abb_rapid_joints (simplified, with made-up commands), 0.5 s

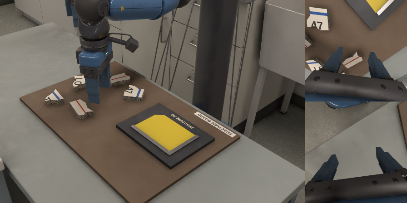R joints -31 16 96 0 -112 31, 461 12 121, 0 0 -100, 0 100 0, 94. L joints 28 20 85 0 -105 -65, 497 439 90, -1 0 -100, 61 80 -1, 63. Torso joints 794. Base. Camera 682 1209 595, -33 -76 -57, -92 39 1
T_ROB_R: MoveAbsJ [-30.9,16.0,96.2,-0.1,-112.2,30.9], v10, fine, tool0;
T_ROB_R: g_MoveTo 94.0;
T_ROB_L: MoveAbsJ [28.1,19.8,84.8,-0.2,-105.1,-65.4], v10, fine, tool0;
T_ROB_L: g_MoveTo 63.0;
Set_torso [793.8];
Set_base [0.0,0.0,0.0];

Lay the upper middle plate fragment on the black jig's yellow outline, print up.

T_ROB_L: MoveAbsJ [15.5,28.1,67.1,0.2,-95.4,-84.4], v300, fine, tool0;
Set_base [-0.1,-0.1,0.0];
